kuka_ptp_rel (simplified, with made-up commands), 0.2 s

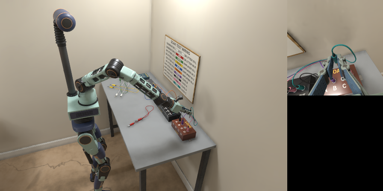R joints 55 52 27 87 78 17 -119, 706 -328 204, 82 4 -57, 4 -100 -1, 14. Torso joints 441. Base. Camera 41 -1360 1098, 25 80 -54, 95 -30 0

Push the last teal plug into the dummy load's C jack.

PTP_REL {A1 5.32, A2 4.42, A3 5.56, A4 2.74, A5 7.75, A6 -3.03, A7 -14.30}
GRIP(0.0)
